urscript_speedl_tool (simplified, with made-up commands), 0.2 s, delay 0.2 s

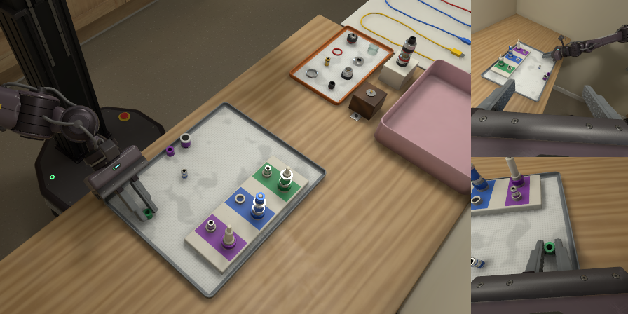R -147 769 415, 57 64 -52, -68 0 -74, 17. L 86 473 822, -47 45 -76, -88 -21 42, 110. Camera 790, 3 81 58, 100 -4 0

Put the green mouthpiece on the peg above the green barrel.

right: speedl(in_tool([0.071, -0.060, -0.009, 0.03, -0.01, -0.03]), a=5)
right: rq_move(225)
left: speedl(in_tool([0.000, 0.000, 0.000, 0.00, 0.00, 0.00]), a=5)
left: rq_move(0)
